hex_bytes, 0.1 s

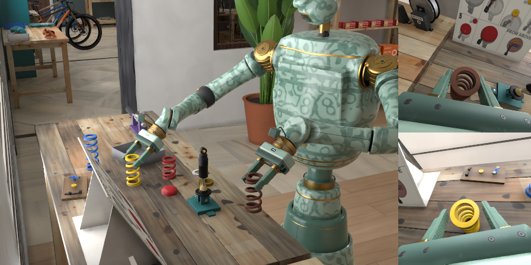R -247 654 1554, -64 60 -47, -60 -1 80, 70. L 147 578 1213, -69 60 -40, -50 1 87, 51. Base. Camera 745, 0 33 94, 100 1 0

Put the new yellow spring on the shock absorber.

8037FD8068008008009C3800800800800800800A18800800800
